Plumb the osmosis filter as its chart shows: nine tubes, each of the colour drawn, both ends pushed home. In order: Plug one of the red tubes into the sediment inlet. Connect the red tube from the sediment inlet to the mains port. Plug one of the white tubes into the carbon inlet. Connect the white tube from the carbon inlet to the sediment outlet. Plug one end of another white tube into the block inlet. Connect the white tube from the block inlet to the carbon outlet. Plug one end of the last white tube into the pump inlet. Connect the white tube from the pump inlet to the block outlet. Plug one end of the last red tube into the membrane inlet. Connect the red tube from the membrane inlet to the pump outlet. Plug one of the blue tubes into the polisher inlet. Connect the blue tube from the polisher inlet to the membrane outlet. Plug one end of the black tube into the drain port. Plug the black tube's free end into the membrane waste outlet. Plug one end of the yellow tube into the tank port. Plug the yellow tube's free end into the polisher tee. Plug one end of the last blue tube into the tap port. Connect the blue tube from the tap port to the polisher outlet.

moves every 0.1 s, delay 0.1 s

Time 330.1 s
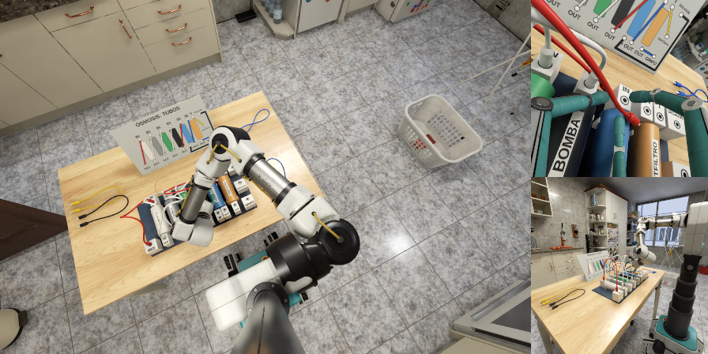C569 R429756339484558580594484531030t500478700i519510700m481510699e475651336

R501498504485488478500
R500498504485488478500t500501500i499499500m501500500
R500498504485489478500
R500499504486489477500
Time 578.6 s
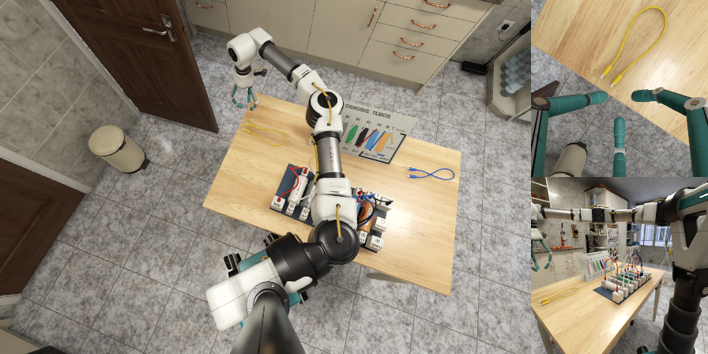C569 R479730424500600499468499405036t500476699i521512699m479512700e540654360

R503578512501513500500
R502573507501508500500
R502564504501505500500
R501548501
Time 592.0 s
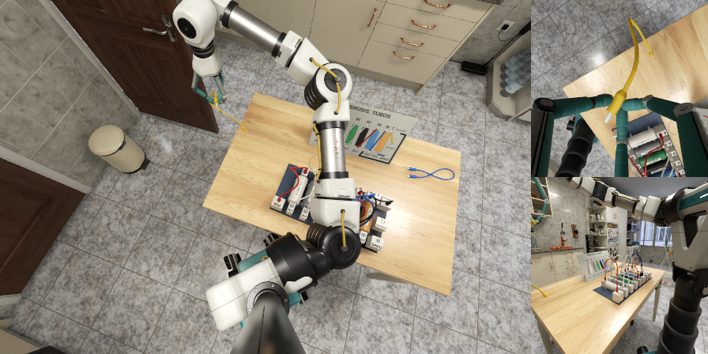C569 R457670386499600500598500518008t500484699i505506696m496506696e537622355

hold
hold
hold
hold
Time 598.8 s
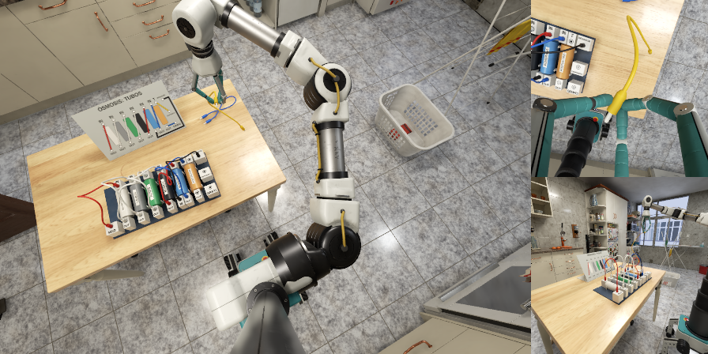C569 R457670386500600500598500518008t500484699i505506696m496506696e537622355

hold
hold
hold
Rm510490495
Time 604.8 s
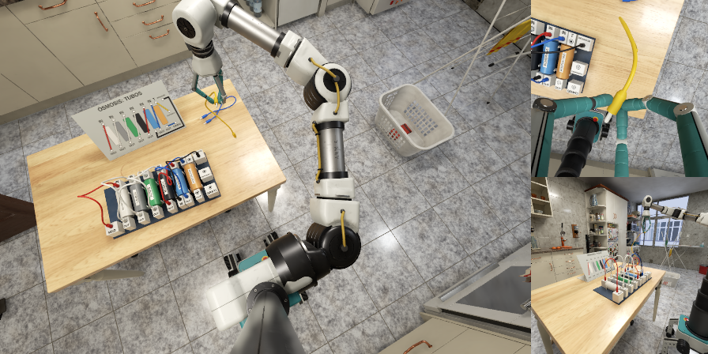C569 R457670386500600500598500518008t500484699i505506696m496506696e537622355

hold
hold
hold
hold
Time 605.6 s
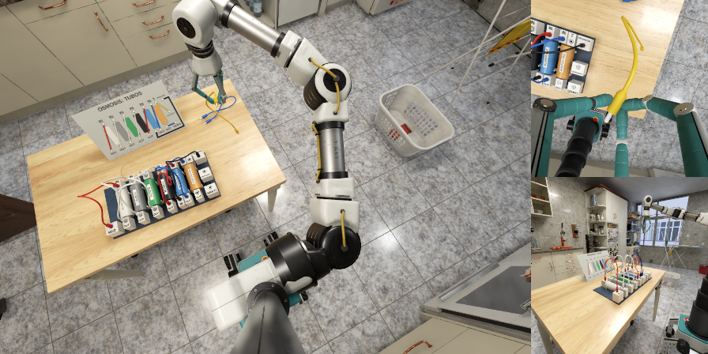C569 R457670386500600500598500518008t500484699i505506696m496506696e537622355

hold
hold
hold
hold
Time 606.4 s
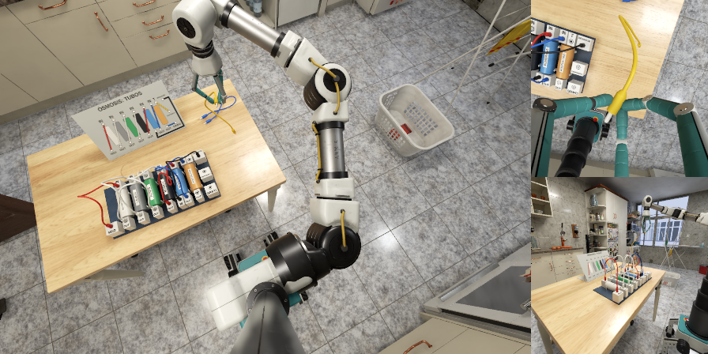C569 R457670386500600500598500518008t500484699i505506696m496506696e537622355

hold
hold
hold
hold
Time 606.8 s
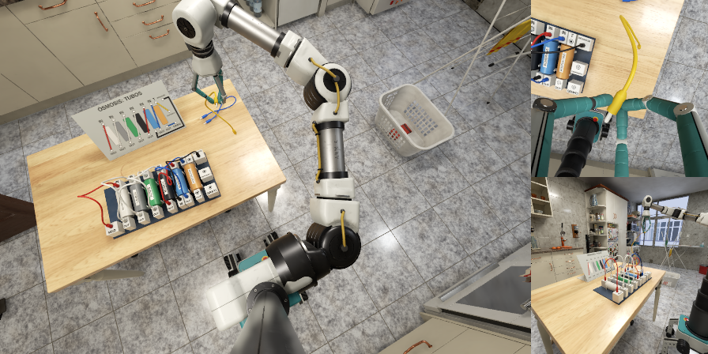C569 R457670386500600500598500518008t500484699i505506696m496506696e537622355

hold
R495510488
R491522477500501500500
R486536465
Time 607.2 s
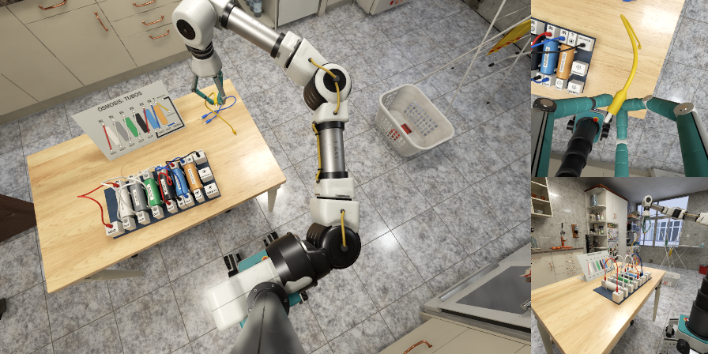C569 R456672384500600500598500518008t500484699i505506696m496506696e537623355

R483543460500502500500
R485550459499501500500
R488555463497501500500
R494561469495501499500
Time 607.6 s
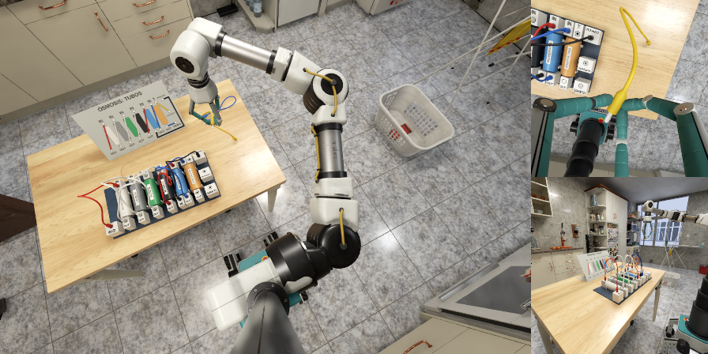C569 R452686372500600500599500517008t500484699i505506696m496506696e538629357

R499565475494501499500
R503568479493501499500
R504568480492501499500e508537504
R505568482490501499500e505538503
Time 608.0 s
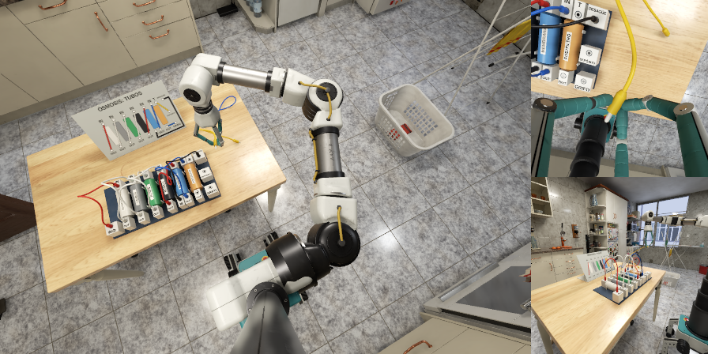C569 R451709363501600493599500515008t500484699i505506696m496506696e538640359

R504567484488501499500
R504567488484501498500
R504566491481501498500
R504566493478501497500
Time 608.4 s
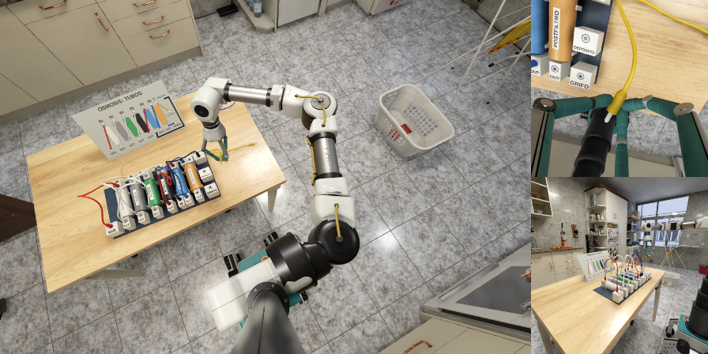C569 R453731358503597477599500514008t500484699i505506696m496506696e539653360

R504565494477502497500
R505566494476502497500
R505565494477502497500
R505562494479502497500
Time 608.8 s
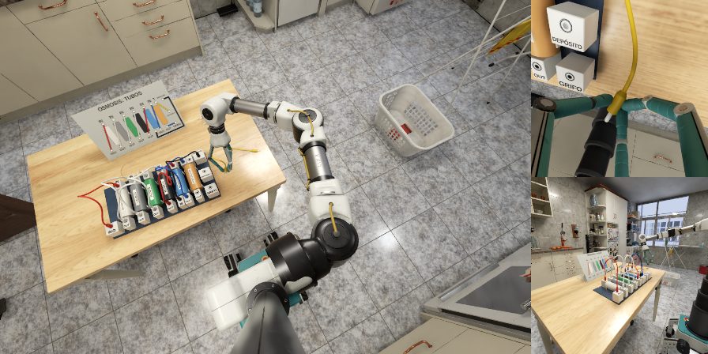C569 R455753354506587452599500512008t500484699i505506696m496507696e533670358

R504557494482501498500
R503547494487501499500
R503537494493501499500
R502525496
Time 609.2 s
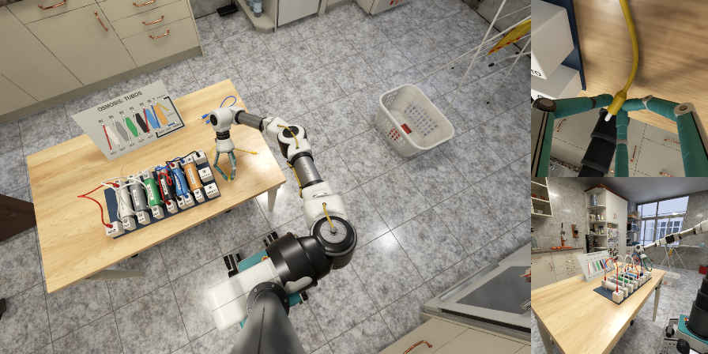C569 R456771351507575434599500511008t500484699i504507696m496507697e523686352

R502518497
hold
R500503498
R499494499500500500500
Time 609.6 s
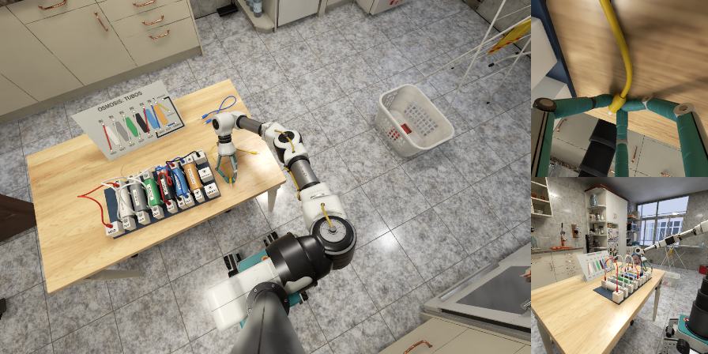C569 R457777351507574433599500511008t500484698i504507696m496507697e520691350

R500487499
R500484499
R500485498
R500490498
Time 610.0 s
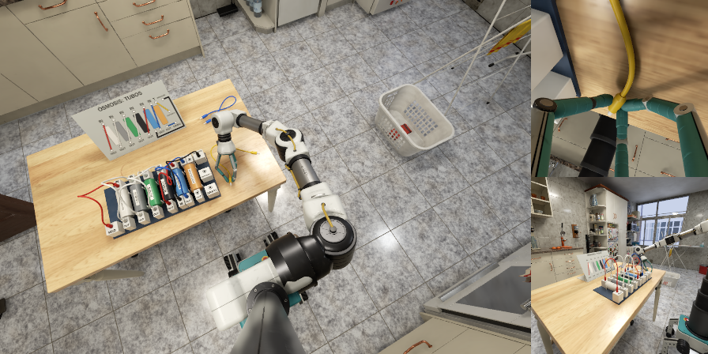C569 R457774351507574433599500511008t500484698i504507696m496507697e521689351

hold
hold
hold
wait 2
R499493499506499501500
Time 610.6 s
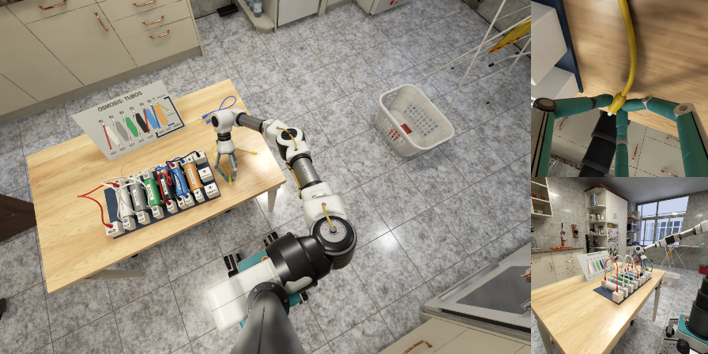C569 R457772351507574433599500511008t500484698i504507696m496507697e521688351

R498488499512499502500
R497480499519499503500
R497477497524499504500
R495473497527499505500e534462514
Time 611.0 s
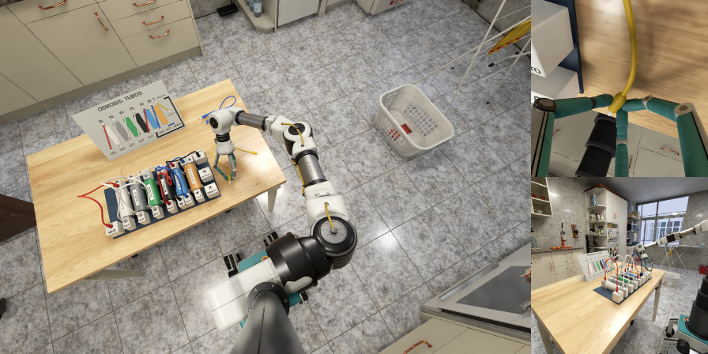C569 R456768352506585448599501512008t500484698i504507696m496507697e530681355

R494472497529498506500
R493470498530498506500
R493470498530498505500
R491469499530498505500
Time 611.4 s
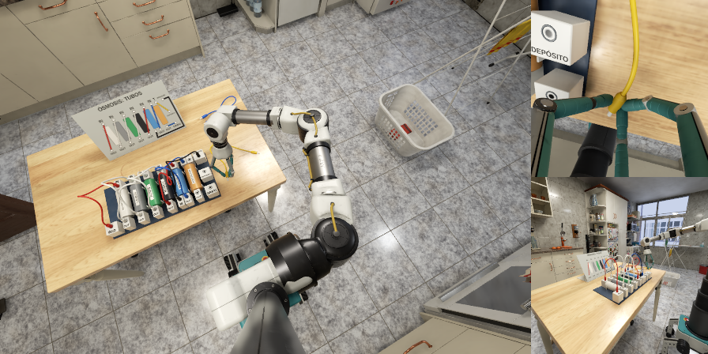C569 R454761354501597476599502514008t500485698i504507696m496507697e538671358

R490470499530498505500
R488472499530498505500
R486475499530498505500
R484480500531498505500
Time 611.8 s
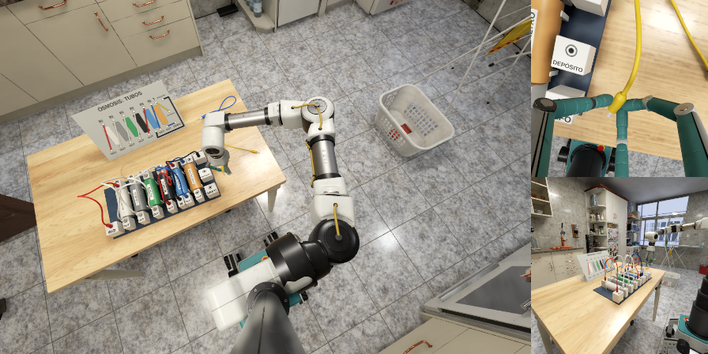C569 R450752356496599511598502517008t500485698i504507696m496507696e539659360

R480484500531498505500
R477490500531499505500
R474494500530499505500
R472500500528499505500
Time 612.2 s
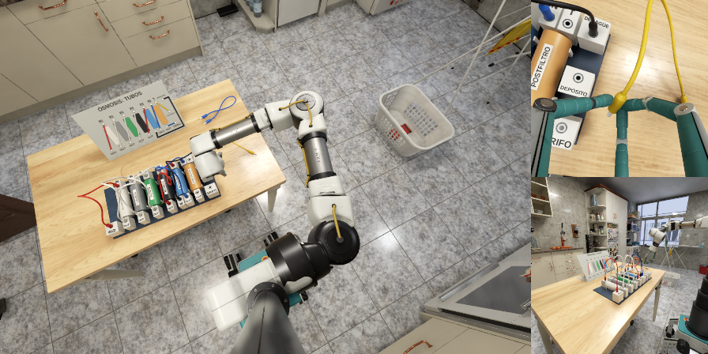C569 R443747359490589545598501520008t500485698i504507696m496507696e529652360

R471503499525498505500
R472509497521498504500
R474512495518499503500
R477515494514499502500
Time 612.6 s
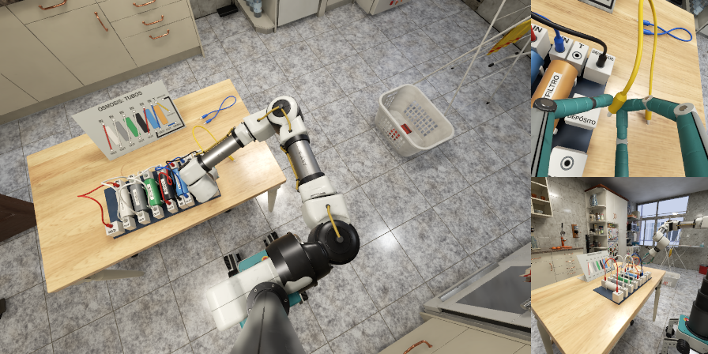C569 R434747361484573567598501522008t500485698i504507696m496507696e513654357

R480514495510499502500
R484511495507499502500
R489508496504500501500
hold
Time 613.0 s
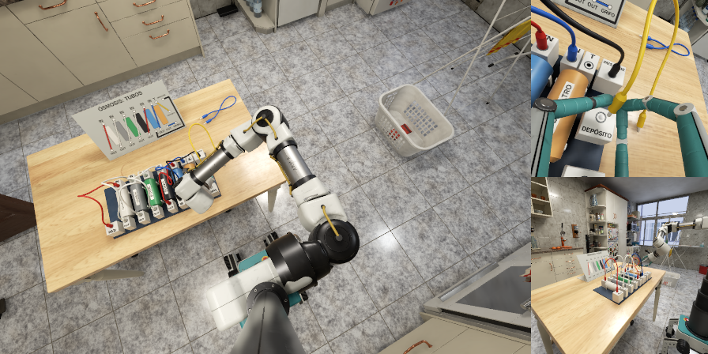C569 R428752360482564575597500523008t500485698i504507696m496507696e503659353

R497501498501500500500
hold
hold
R500499499
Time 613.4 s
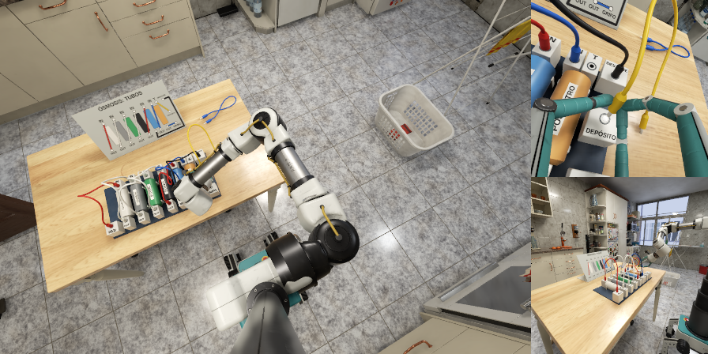C569 R427752360482563576597500523008t500485698i504507696m496507696e501661352

R500500499501500500500t500519494i486488493m515489493
R501507497504500502500t500521493i484486491m517487491
R501513495507500504500i483486491
R501515495507500504500m517486491
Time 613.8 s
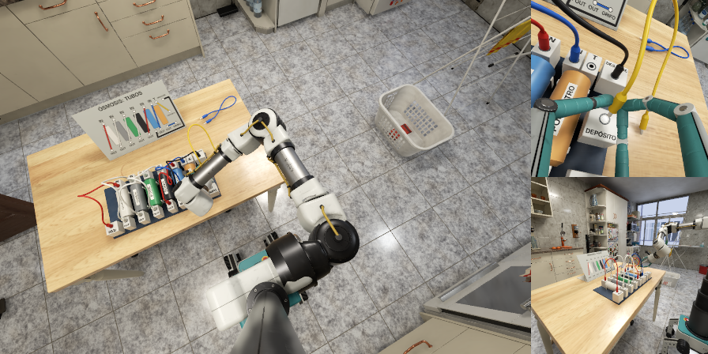C569 R427754360482561577597500523008t500485698i504507696m496507696e500661352

R500512498
R500510500
R501508501
R501506498
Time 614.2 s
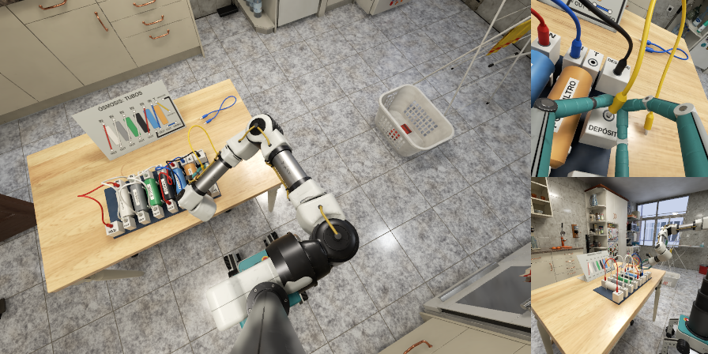C569 R427758360480557580597502523008t500485698i504507696m496507696e498666350

R502505496
R503505494500500500500
R503506493
R504509494
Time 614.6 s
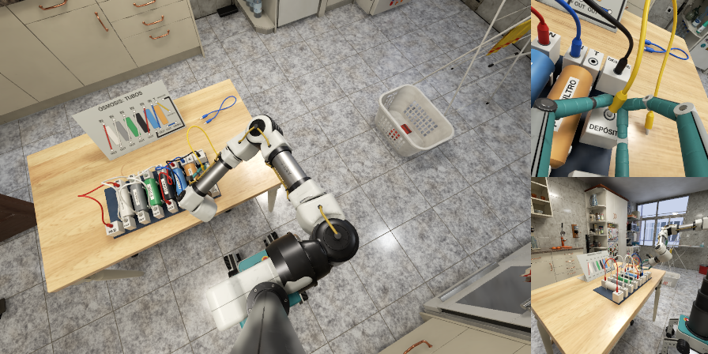C569 R427758360480556580597503523007t500485699i505507696m497506696e498667350

R504511495
hold
Rt500516495i484487492m513492494
Rt500516495i483488492m514493494
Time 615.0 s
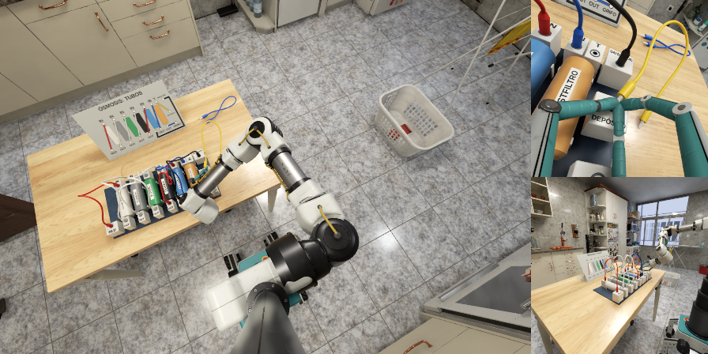C569 R428761359480556580597503523000t500492696i504505696m499499694e498669350

Rt500495503i505501503m493506505
Rt500499502i502499503m495504505
Rt500500502m496503505
Rt500504501i497497501m498502504
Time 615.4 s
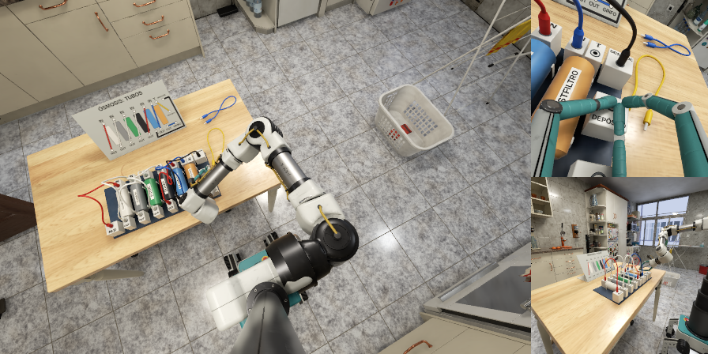C569 R428761359480556580597503523001t500490699i508505699m499501697e498669350

Rt500505500i495497500m499501502
R500499499t500506499i494496499
Rt500508497i490494496m505497498
Rt500516493i480488490m516491492
Rt500524489i471483484m525485486
Ri471483484m526485486
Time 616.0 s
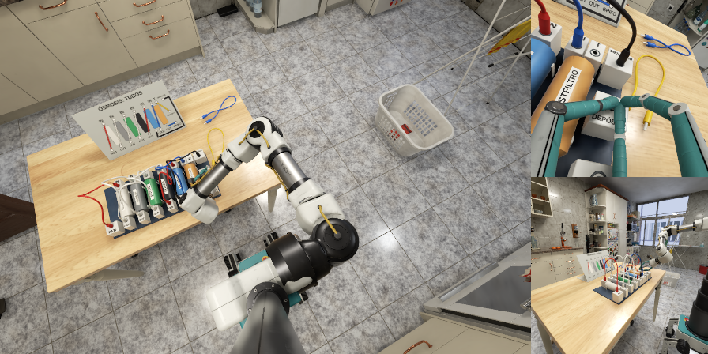C569 R428761358480556580597503523000t500494699i506503700m499501698e498669349

R499498499499500500500t500520491i473484485m524486487
R499491499496500499500t500510494i483490490m513492492
R500484500492501498500t500494499i501501497m495503499
R502478503487501497500t500484501i512507500m483510502
R503478507482502496500t500485502i513508501m483511503
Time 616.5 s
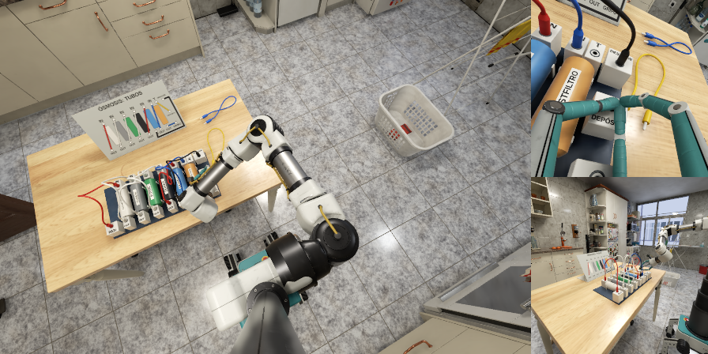C569 R428759358481560578597502522000t500493698i507502699m499501697e499667350

R504480513477502495500
R504484517473503495500t500498500
R504487522471503495500i500501500m499500500
R504491524470503495500i499500500
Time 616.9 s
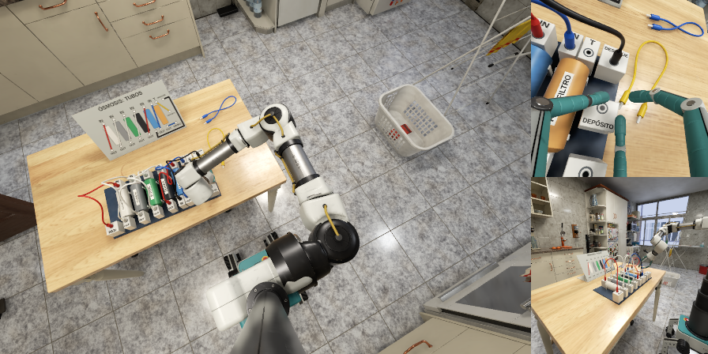C569 R430754361486577562598502519030t500478700i519510700m482512700e510659356

R504494526470502494500
R504497527470502495500t500501500m501499500
R504502528472502495500
R504509528474502496500i499500500m501499500
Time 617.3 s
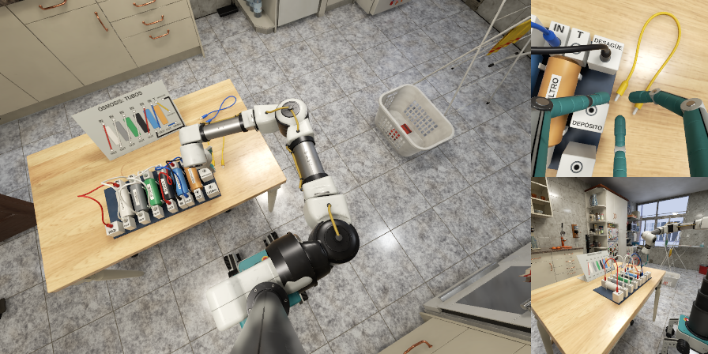C569 R432753367494595532599501515029t500479699i518510700m482511700e520659358

R504517525479501496500
R503523521484501497500
R502524515489501498500
R501522509
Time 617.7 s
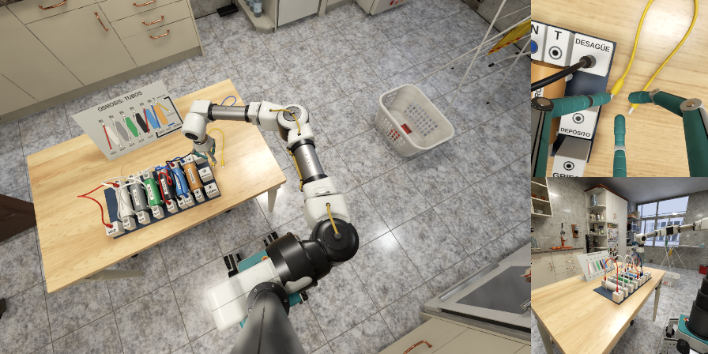C569 R434759375499600506599500513027t500480699i517510700m483510700e520666357

R501517503497500500500
R500511500
R500506499
hold
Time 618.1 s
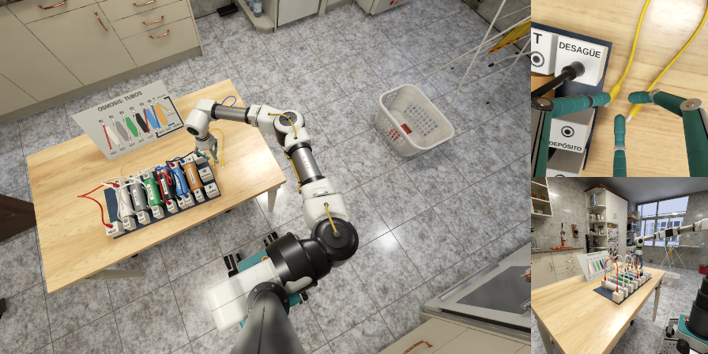C569 R434765377500600499599500512027t500480699i517510700m483510700e519671356

hold
hold
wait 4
R500506498501498500500
R499514497501497500500
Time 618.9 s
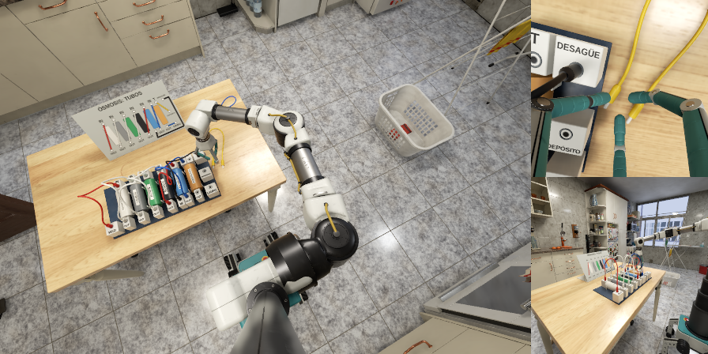C569 R434766377500600500599500512027t500480699i517510700m483510700e518671356

R499521496501496499500
R498523496500496499500
R499521496500496500500
R499518498
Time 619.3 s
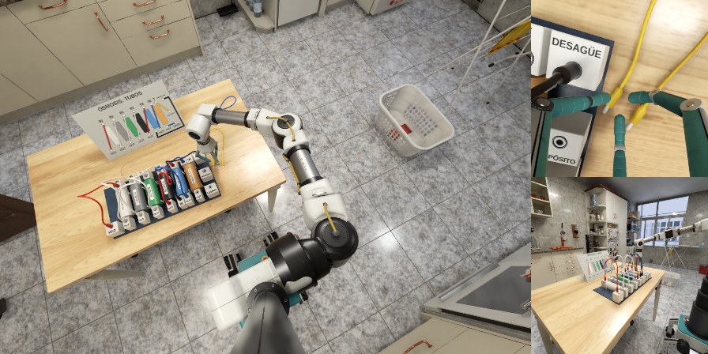C569 R434772376500600500599500516027t500480699i517510700m483510700e517674355

R500512498
R500508498
hold
hold
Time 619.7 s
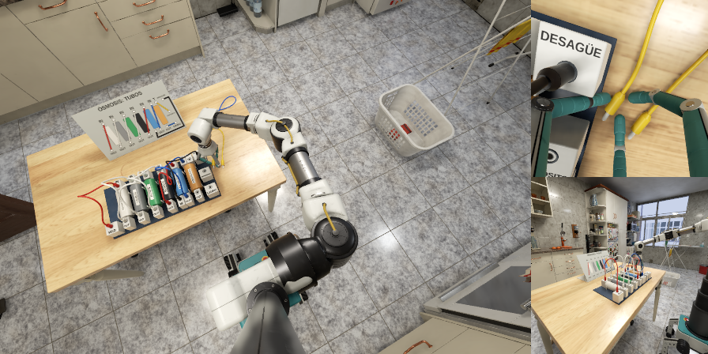C569 R434777376500600500598500519026t500481699i517510700m483510700e516677354

R499501499
Rt500503501i496497500m504497500
hold
Rt500504500i496497500
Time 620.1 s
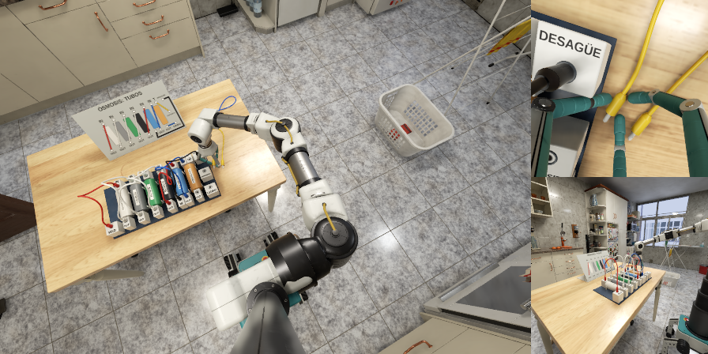C569 R434777376500600500598500519023t500482699i516509700m484509699e516677354

Rt500501500i496497500m504497500
Ri499500500m504497500
Rt500506498i493496497m507496497
Rt500513495i486491494m513492494
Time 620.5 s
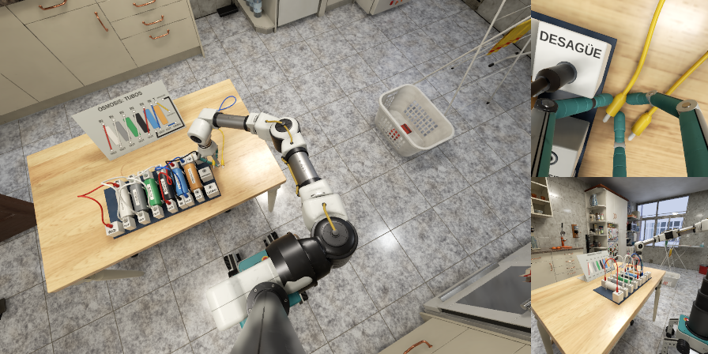C569 R434777376500600500598500519019t500483700i514508700m487508700e516677354

Rt500519493i480487491m518489492
R501500499m514489494
Rt500516495i485486493m509489496
Ri492486495m504488497
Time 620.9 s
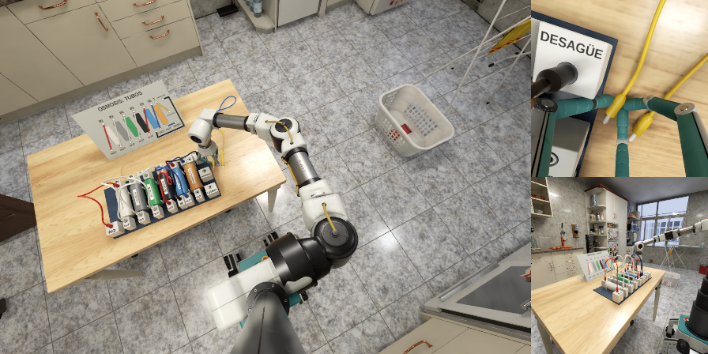C569 R434778376499600500598500519009t500485699i506508697m496507696e516677354

Ri493485495
Rt500517494m504487496
hold
R500499499i494485495m503487497
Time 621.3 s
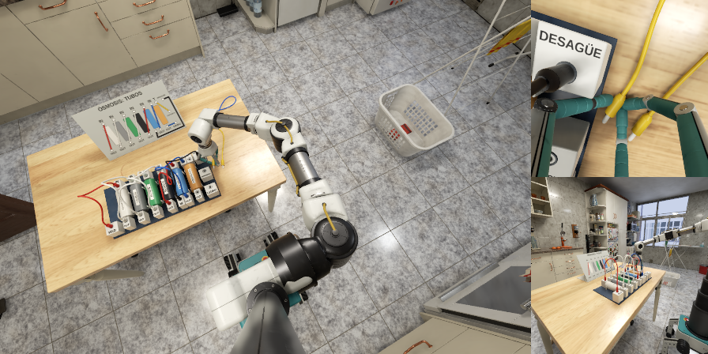C569 R434778376499600500598500519008t500484699i506507697m496506696e516677354

R501493499
R502485499i495484496m502487498
R503474499
R504466497i496484496m500487498
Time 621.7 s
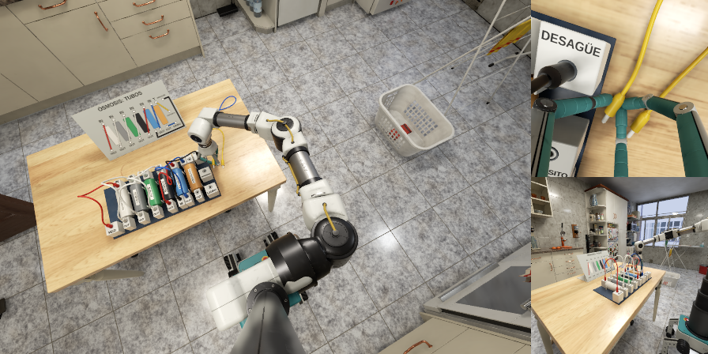C569 R434775376500600500598500519008t500483699i506506697m496505697e517676354

R504461493498500500500
R502459488496501500500
R497463480492502499500i497485496m499487498
R492467473488502499500
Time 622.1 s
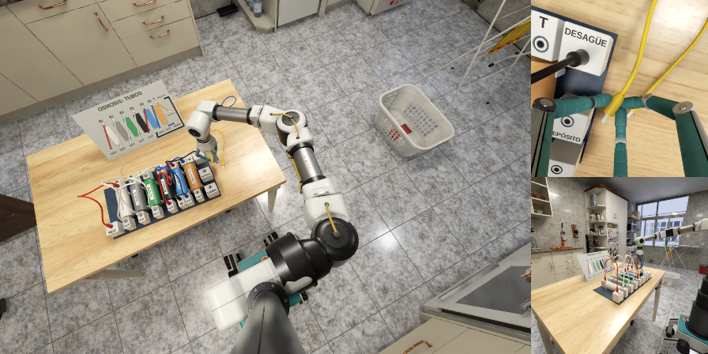C569 R435763374499600498598501518008t500483699i506505697m496505697e520670356

R487476466483503499500
R483483463480503499500
R481490463478504498500
R480495464477504498500t500520493m498487498
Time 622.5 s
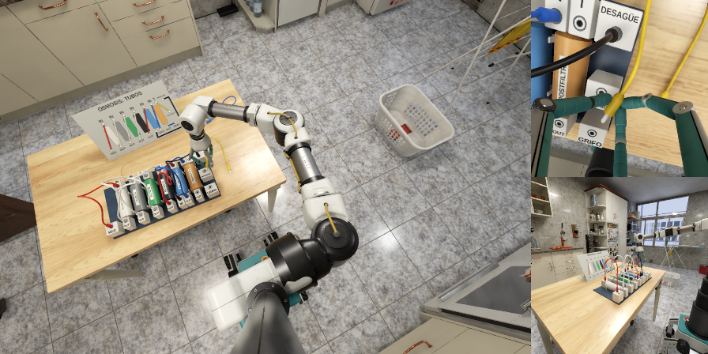C569 R431755362500598479599503514008t500483699i506505697m495504697e518670356

R480498466477504498500
R481501468478504499500
R481503471480504499500
R483507474483503499500
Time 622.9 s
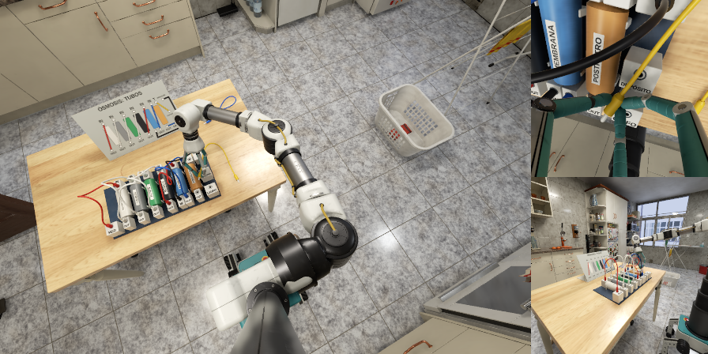C569 R425754349500589454600504509008t500483699i506505697m495504697e508676352

R485509478488502500500
R487510483492502500500
R491508488
R494507493
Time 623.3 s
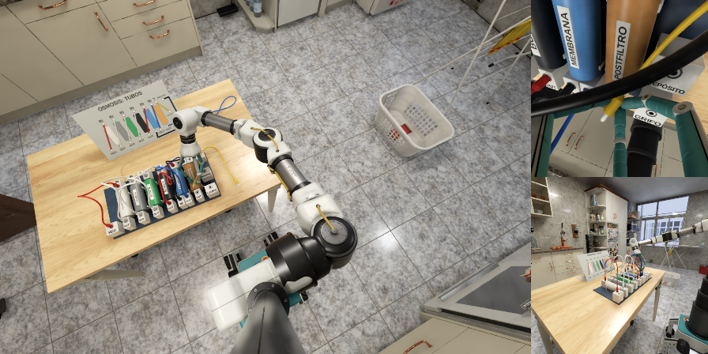C569 R420757342499581442600505505008t500482699i506505697m495504697e501682347

R497504495
hold
hold
hold
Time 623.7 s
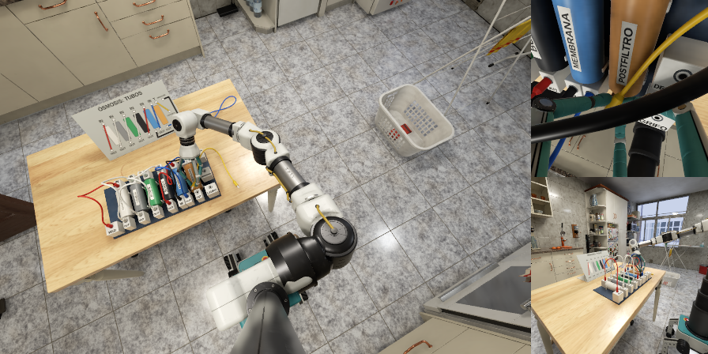C569 R419758341499581441600505505008t500482699i506505697m495504697e499683346

R500499499t500521492
hold
R500501499
R499505498
R499509498
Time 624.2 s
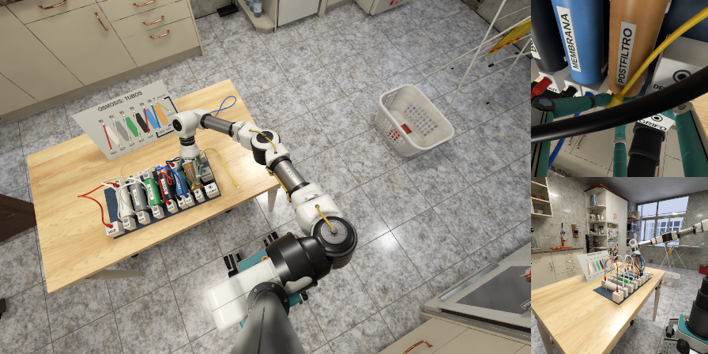C569 R419758341499581441600505505008t500482699i506505697m495504697e499683346

R499511498
R499510498
hold
R500501499i500486498m501488497
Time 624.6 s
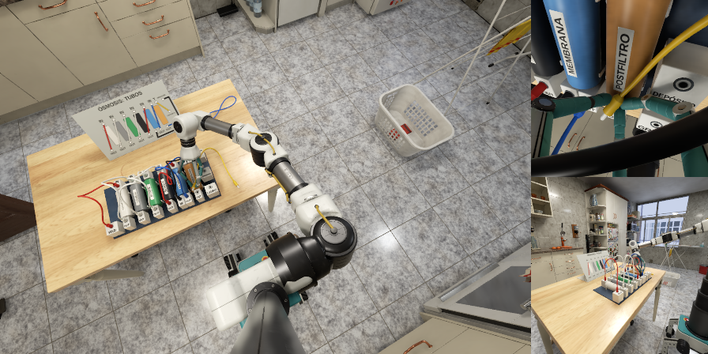C569 R418761341499581441600505505008t500482699i504505696m493504697e498685345

R501495499
R503488501503499500500t500522493i502486499m503489497
R506481504509499501500
R510476508516499502500
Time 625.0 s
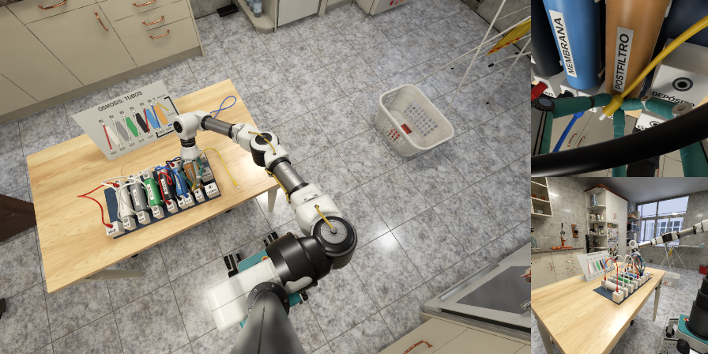C569 R419761341499581442600505505009t500482699i504505697m493504697e499684345

R515476512523499503500
R517478514527498504500
R517480514530498504500
R514484512531498504500
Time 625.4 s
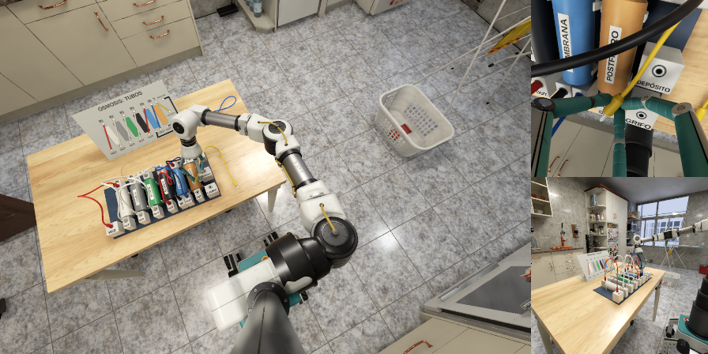C569 R423754346497592462600506508008t500483699i505505697m493504697e511676353

R510488509531498504500
R507491507531498503500
R506493506531498503500e505468505
R505494505531498503500
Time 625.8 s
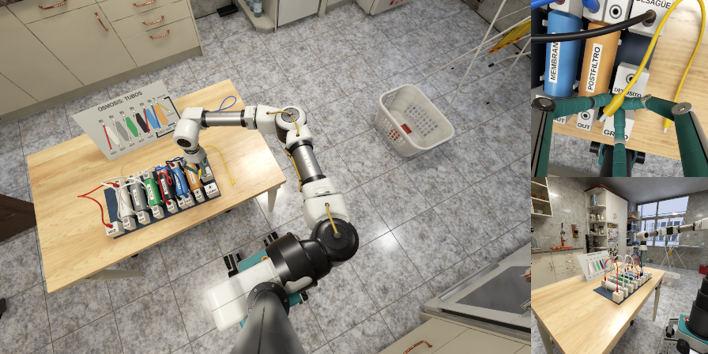C569 R427751353493600497599507512008t500483699i505505698m494504697e519665357

R505496505531498503500
R504497503532498503500
R502499501532498503500
R499501497532498504500
